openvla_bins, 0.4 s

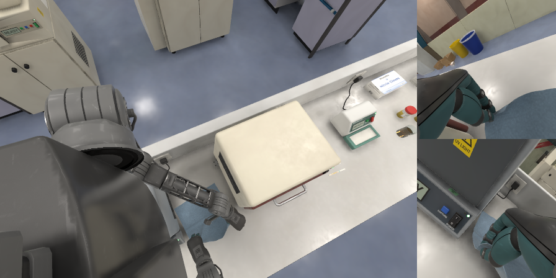R -59 487 817, 1 36 93, -52 -80 31, 0, tips 15 44 122, 20 56 125, 4 53 124, -13 51 122. L 118 396 852, 1 37 93, -82 -53 22, 0, tips 14 -39 125, 23 -47 125, 4 -48 126, -12 -47 122. Base. Camera 1025, 0 -36 -93

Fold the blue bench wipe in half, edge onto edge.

121 92 75 128 126 122 0 128 128 128 128 128 128 128 128 128 128 128 128 124 102 69 126 130 124 0 128 128 128 128 128 128 128 128 128 128 128 128 128 128 128
